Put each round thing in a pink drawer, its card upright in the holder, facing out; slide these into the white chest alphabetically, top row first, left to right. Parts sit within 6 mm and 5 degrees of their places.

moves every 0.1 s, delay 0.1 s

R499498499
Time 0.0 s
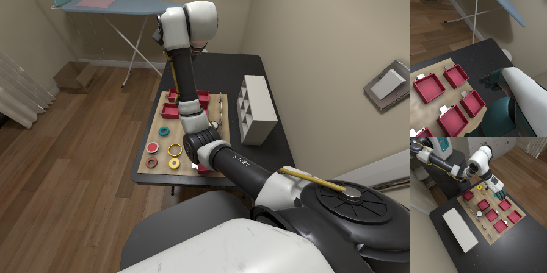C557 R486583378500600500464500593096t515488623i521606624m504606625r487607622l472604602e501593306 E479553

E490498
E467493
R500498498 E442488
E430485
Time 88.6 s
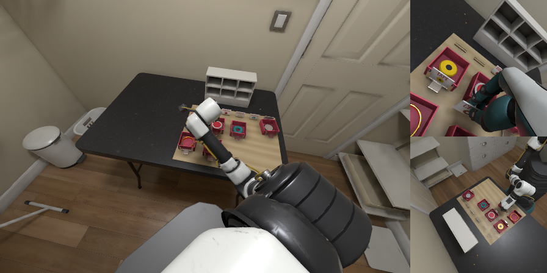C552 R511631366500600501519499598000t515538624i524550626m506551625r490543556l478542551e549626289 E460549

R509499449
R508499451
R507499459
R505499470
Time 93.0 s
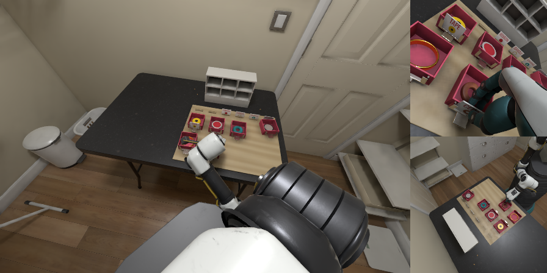C552 R515644343503600499524501597008t515533624i524556625m507556625r490543556l478542551e547631259 E460549

R499497500t500502500r500497505l501499503
R499488500t500502500i499499500r500498504l500500502
R500479503t500499500i499501500m500502500l501498503
R504479517l501498503
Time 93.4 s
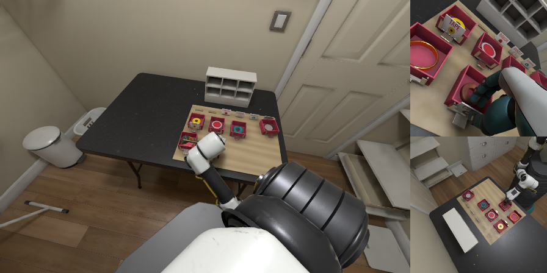C552 R515643343503600499524501597013t515533624i524561625m507561625r490539562l478540555e546631260 E460549

R510484534r500501502l501499503
R514492543500499500500
R515497546
R515500546l500501501
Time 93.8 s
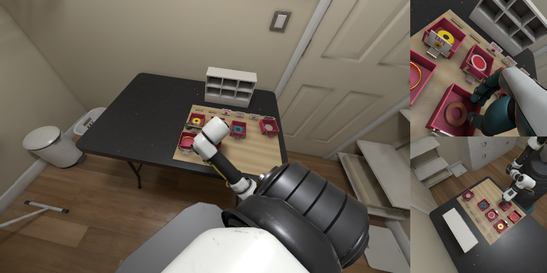C552 R519636356503600499523500597016t515531624i523562625m507563625r490540565l479538558e560626280 E460549

R515500546501499501500
R515500546
R515501547501499501500
R515501547
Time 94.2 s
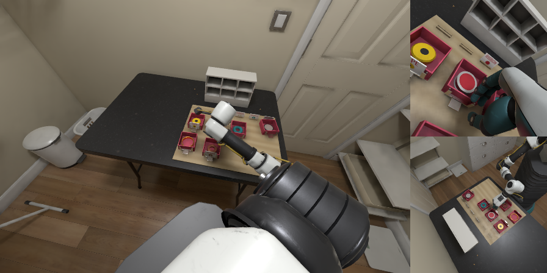C552 R526637376503600499522501598016t515532624i523562625m507563625r490540566l479539559e574612297 E460549

R515501546501499501500
R515501546
R516501547501499500500
R515501547501499500500
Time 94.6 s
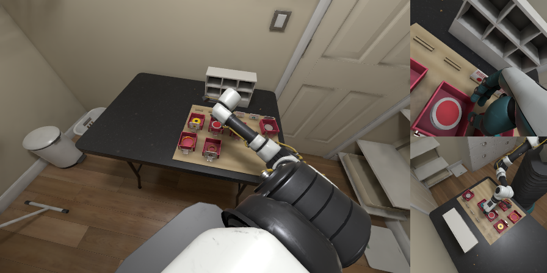C552 R533638397501600498521501598016t515532624i523562625m507563625r490540566l479539559e572606307 E460549

R514502544
R511502536501499500500
R507501525
R503500513502499500500
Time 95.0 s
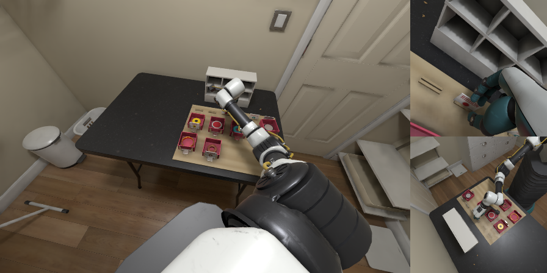C552 R540639416501600498520502598016t515532624i523562625m507563625r490540566l479539559e561604317 E460549

hold
hold
hold
hold
